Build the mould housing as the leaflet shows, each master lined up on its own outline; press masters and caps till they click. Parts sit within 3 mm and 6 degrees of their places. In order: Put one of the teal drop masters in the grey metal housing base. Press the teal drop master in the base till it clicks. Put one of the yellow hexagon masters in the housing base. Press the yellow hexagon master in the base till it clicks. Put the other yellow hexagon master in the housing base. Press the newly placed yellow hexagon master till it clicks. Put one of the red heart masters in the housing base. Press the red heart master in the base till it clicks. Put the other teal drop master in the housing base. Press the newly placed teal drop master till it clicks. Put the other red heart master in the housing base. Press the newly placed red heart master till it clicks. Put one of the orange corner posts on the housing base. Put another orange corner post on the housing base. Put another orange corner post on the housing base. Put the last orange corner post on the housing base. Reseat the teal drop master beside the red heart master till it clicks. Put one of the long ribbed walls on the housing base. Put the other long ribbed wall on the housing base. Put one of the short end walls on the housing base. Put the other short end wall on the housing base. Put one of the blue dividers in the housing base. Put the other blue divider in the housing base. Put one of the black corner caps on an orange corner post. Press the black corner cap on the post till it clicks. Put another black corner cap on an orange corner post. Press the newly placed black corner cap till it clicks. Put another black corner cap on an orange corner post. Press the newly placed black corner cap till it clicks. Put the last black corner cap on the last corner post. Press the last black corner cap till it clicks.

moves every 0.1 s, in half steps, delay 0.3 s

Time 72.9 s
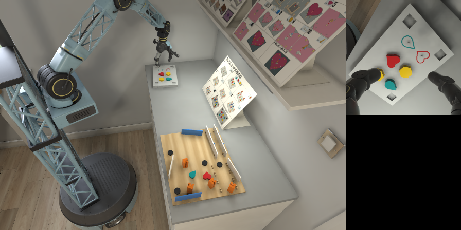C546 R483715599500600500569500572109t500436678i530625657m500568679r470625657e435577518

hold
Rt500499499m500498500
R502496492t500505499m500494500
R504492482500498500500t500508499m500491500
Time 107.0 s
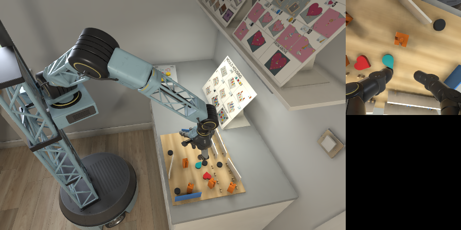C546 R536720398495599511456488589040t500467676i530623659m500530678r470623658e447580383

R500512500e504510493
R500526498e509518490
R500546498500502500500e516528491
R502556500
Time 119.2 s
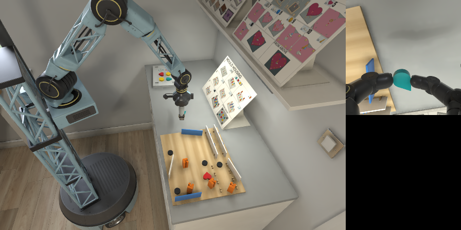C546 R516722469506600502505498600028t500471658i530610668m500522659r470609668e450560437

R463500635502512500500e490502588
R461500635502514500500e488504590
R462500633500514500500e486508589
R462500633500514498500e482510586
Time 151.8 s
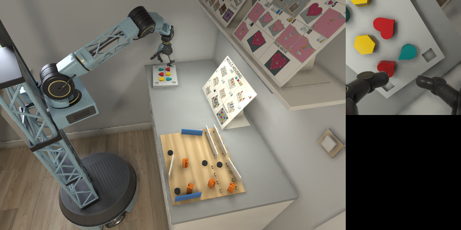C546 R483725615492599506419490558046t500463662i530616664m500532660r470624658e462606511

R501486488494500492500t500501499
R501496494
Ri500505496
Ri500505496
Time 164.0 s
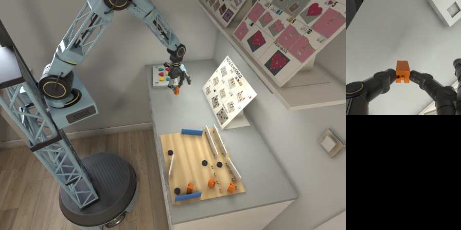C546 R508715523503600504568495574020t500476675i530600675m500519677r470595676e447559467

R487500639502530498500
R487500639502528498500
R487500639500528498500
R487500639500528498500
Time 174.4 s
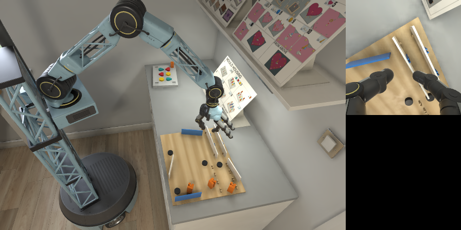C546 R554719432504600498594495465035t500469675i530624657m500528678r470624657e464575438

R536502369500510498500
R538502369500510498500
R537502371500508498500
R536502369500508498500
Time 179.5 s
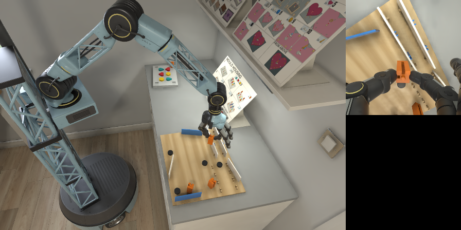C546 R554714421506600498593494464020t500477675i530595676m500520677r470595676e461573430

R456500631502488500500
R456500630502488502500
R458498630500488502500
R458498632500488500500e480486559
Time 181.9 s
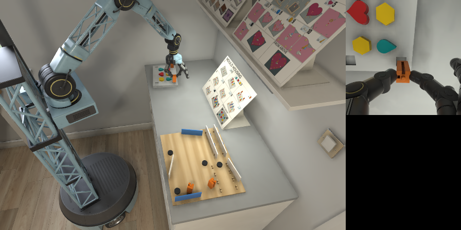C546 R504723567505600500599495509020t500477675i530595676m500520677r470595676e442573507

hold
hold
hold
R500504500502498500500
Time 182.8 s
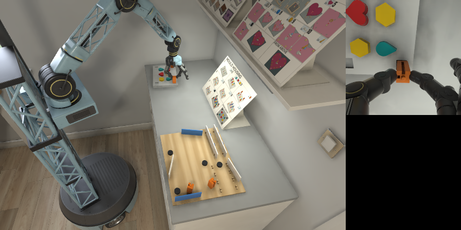C546 R504726567505600501599495510020t500477675i530595676m500520677r470595676e443575507

R500510500
R498512500
R500514500
R500516500
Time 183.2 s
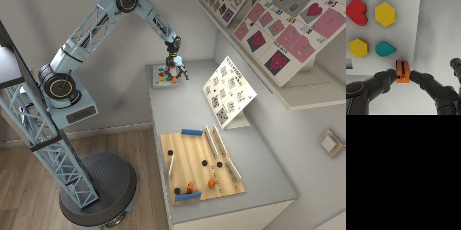C546 R504726567505600501599495511020t500477675i530595676m500520677r470595676e443576507

Rm500483494
hold
hold
hold
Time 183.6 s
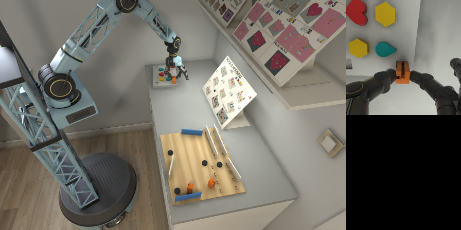C546 R503727568505600502599495511019t500477675i530595676m500519677r470595676e443576507

hold
R500498500
R500492500
R502492500501500506500
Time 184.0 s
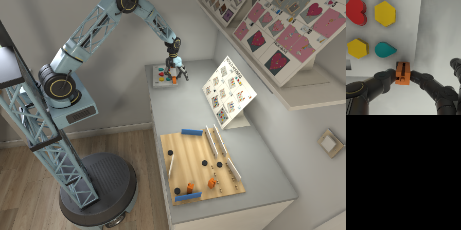C546 R504728568505600501599495511019t500477675i530595676m500520677r470595676e444577508

R502496498502500511500
R502500498501500513500
R502500498500500510500
R500500502500500508500
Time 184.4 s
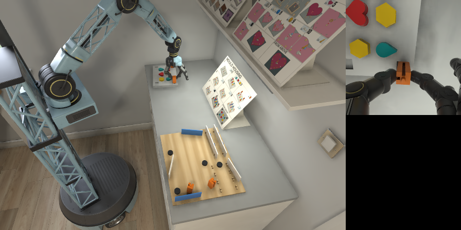C546 R503727568502600502599497511019t500477675i530595676m500520677r470595676e444576507

hold
R502504498
hold
R500506500
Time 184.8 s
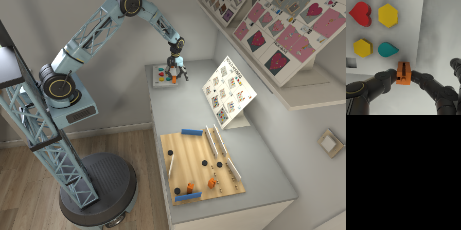C546 R504727568496600502599504511018t500478675i530595676m500520677r470595676e448579505

R500508500
R500510498
R500512500
R500514500
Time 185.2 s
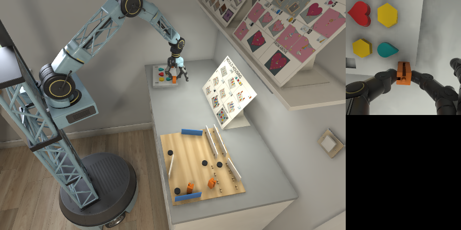C546 R504728568496600502599504511018t500478675i530595676m500520677r470595676e449580505

R500516500
hold
hold
R502508500
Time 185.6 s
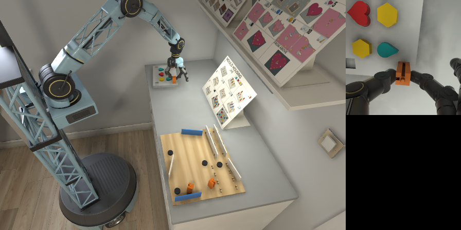C546 R504728568496600502599504511019t500477675i530595676m500519677r470595676e449580505

hold
hold
R500496500
R500490500
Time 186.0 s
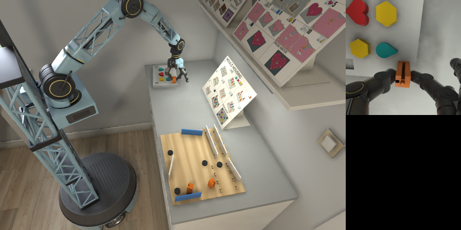C546 R504730567496600502599504511019t500477675i530595676m500520677r470595676e449581505

R500492502494498499500
R499496504490496498500
R499502506490496498500
R499502504494496499500
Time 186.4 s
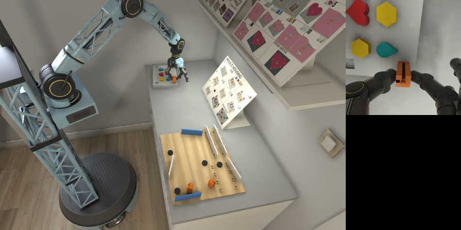C546 R504729567496600502599504511019t500477675i530595676m500520677r470595676e449580505

R500502498
R500504498
R500506500
R500506500
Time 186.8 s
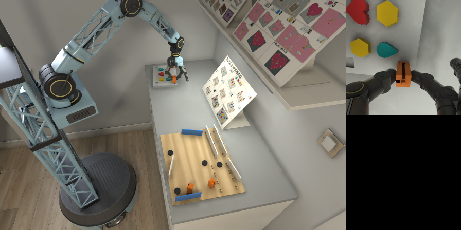C546 R504729568497600496599504513020t500477675i530595676m500520677r470595676e447581509

R500508500
R500510500
R500512500
R500512500
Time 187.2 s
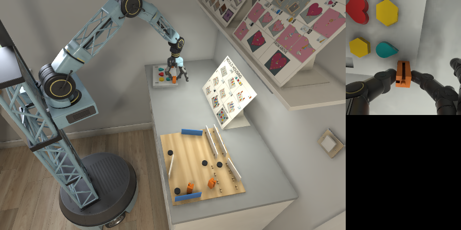C546 R504729568497600496599504513020t500477675i530595676m500520677r470595676e447582509

hold
R500506500
hold
hold
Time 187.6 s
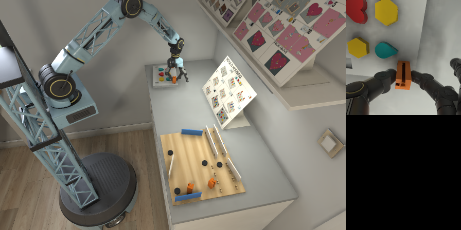C546 R504731568497600496599504513019t500477675i530595676m500520677r470595676e448582509

R500492502498500500500
R500480502494500499500
R497480503483498494500
R495488503475498492500
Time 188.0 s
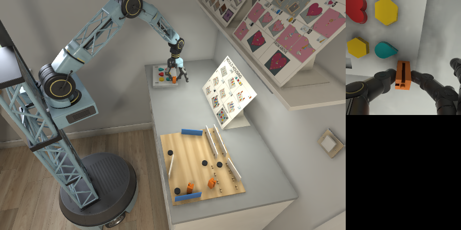C546 R504731568497600496599504513019t500477675i530595676m500520677r470595676e448583509

R497500505477498493500
R499504504485498495500
hold
R500500500496500499500
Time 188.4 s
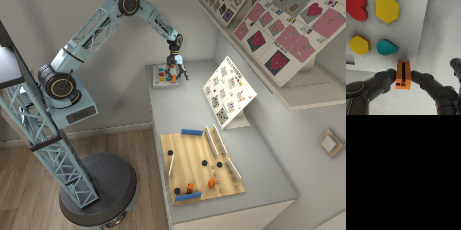C546 R504728568500599486599502514020t500477675i530595676m500520677r470595676e443583515

hold
hold
hold
R498496500
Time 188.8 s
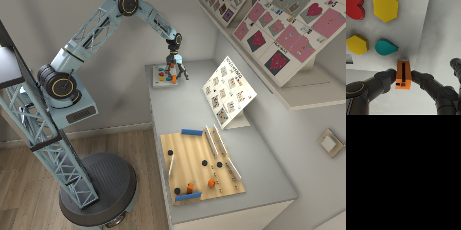C546 R504728568502598479599501514020t500477675i530595676m500520677r470595676e441585519

R500492500
R500496500498500498500
R500506500499500496500
R500514500
R500514500498498498500
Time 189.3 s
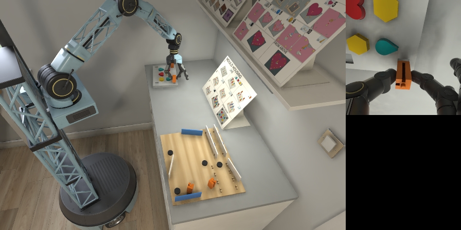C546 R504728568502598479599501514020t500477675i530595676m500520677r470595676e441585519

R500510498
R498506500
R500504500
R500506500
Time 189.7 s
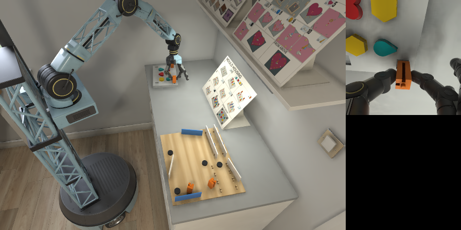C546 R504730568505598478599499515020t500477675i530595676m500520677r470595676e440585521

R500508500
R500510498
R502512498
R502514498
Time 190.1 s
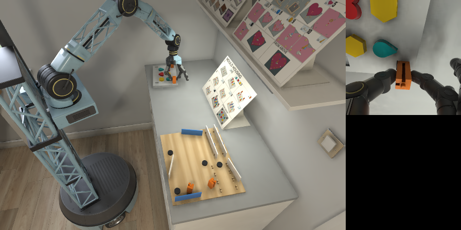C546 R504731568505597478599498515020t500477675i530595676m500520677r470595676e440586521

Rt500513495m500484495
hold
hold
R500492498
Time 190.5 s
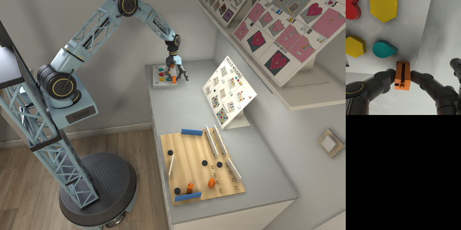C546 R504731568505597478599498515019t500476675i530595676m500519677r470595676e440586522

R502472492e500480484
R504456474
R506450448
R506454417m500481493
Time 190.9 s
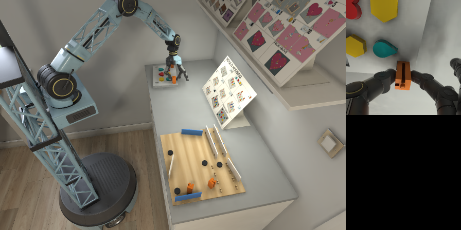C546 R504730568505597478599498515020t500477675i530595676m500521678r470595676e440586521

R510462392500502502500
R513468372
R514474366
R513482363499500504500
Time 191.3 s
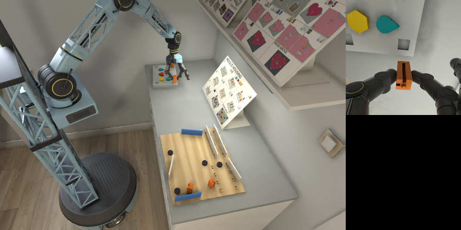C546 R505721556505597478599498515020t500478675i530595676m500521678r470595676e439577514

R512488365
R515494364
R515496364e512472431
R513498363500500502500
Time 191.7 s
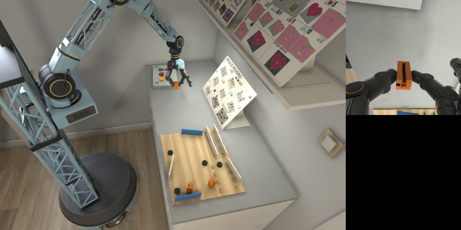C546 R507717533504598478599499515020t500478675i530595676m500521678r470595676e439566500

R515498364
R513500363
R512500365498500502500
R513500363
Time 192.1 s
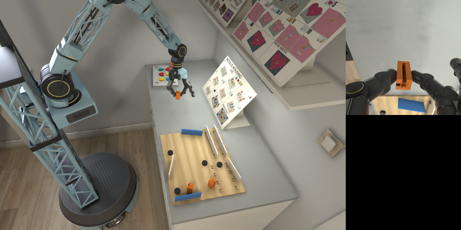C546 R511716501503598479599500515020t500478675i530595676m500521678r470595676e441560486

R513500363499502504500
R513500363
R515500364
R512506365
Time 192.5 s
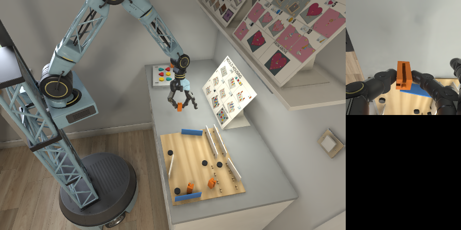C546 R513716474502598478599502515020t500478675i530595676m500521678r470595676e443557473

R512514367500500502500e519508426
R510524373
R512530384
R507536415
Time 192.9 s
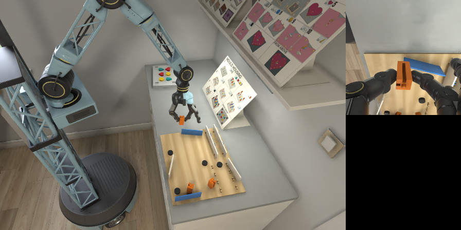C546 R516717447500598478599503515020t500478675i530595676m500521678r470595676e446556459

R506542446
R504552474
R502556490
R500546500
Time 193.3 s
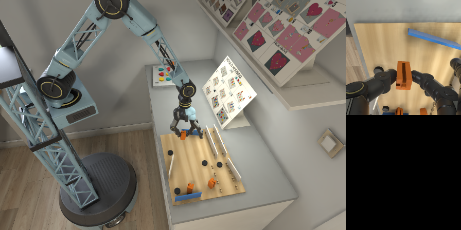C546 R518723426499598479599504515020t500478675i530595676m500521678r470595676e451560446

R500528502
R498514502
hold
hold
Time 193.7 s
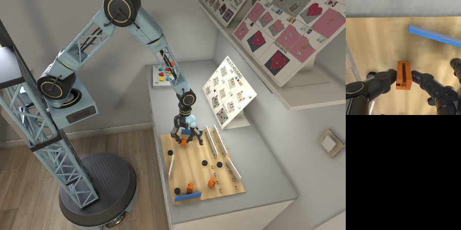C546 R519733424499598478599504514020t500478675i530595676m500521678r470595676e458567446

R500502500
R500504500
hold
hold
Rt500509497m500486495
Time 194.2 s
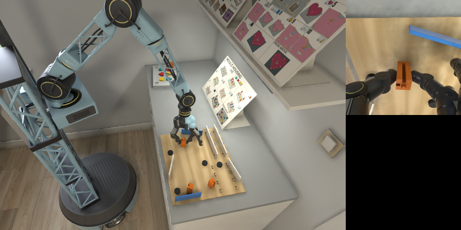C546 R519734424500598478599503514020t500478675i530595676m500521678r470595676e458568446

Rt500503499m500495499
Rt500499500m500500501
Rm500501500
hold
Rt500499500m500501499
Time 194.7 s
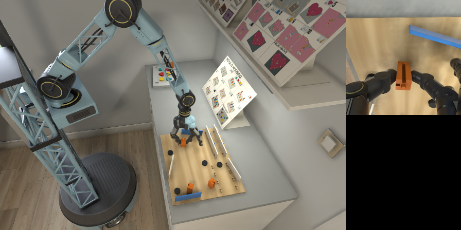C546 R519734424500598478599503514020t500477675i530595676m500521678r470595676e458568446

Rt500497500m500502500
Rt500493500i500510495m500506500r500510495
Ri500517491r500519489
Rt500496501i500517490r500520488
Ri500516489m500501500r500518488
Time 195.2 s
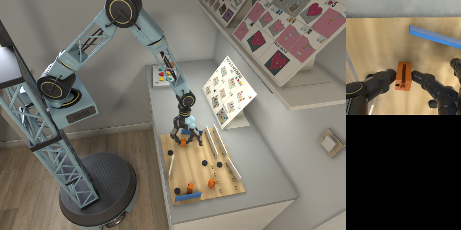C546 R519735424500598478599503514025t500475675i530595676m500524678r470595676e459568446

Ri500513490r500512491
Ri500510493r500508494
Ri500506495
Ri500503498r500502498
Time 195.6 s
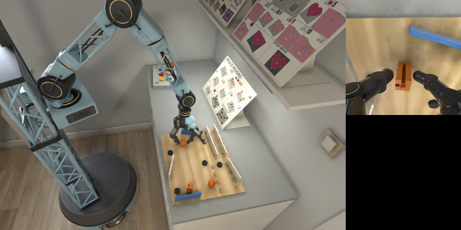C546 R519735424500598478599503515036t500469676i530611667m500529678r470614665e459568446

hold
R500494500i500501499
R500482500
R500464500
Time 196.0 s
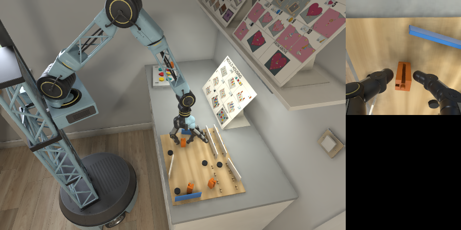C546 R519735424500598478599503515036t500469676i530624658m500529678r470624658e459568446

R500446502
R498442502
R500452500
R500472498
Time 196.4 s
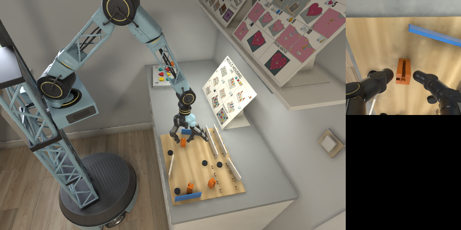C546 R519731424500598478599503515036t500469676i530624657m500529678r470624657e457566446

hold
R500498500
hold
hold
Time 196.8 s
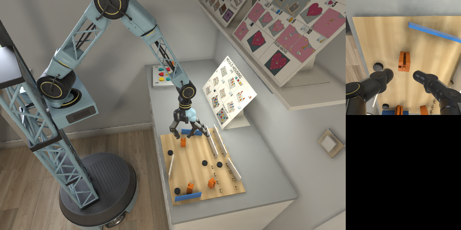C546 R519722424500598478599503515036t500469676i530625657m500529678r470624657e451560445

R498500498506500499500
R499502496515502497500
R499508494524504493500
R499516494531504491500e493502414
R499530494527504492500
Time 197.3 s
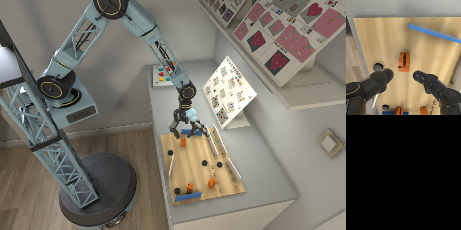C546 R519722424500598481599503515036t500469676i530625657m500529678r470624657e451560444

R499538496518504494500
R500536500
R500524502504500499500
R500510500
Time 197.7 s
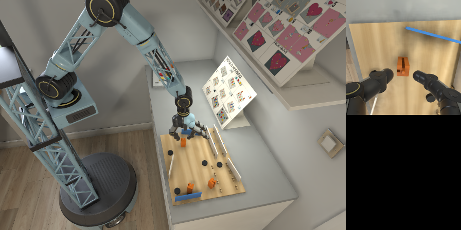C546 R519726423505600498599496512036t500469676i530625657m500529678r470624657e450560430

hold
hold
hold
Rt500504500m500496500
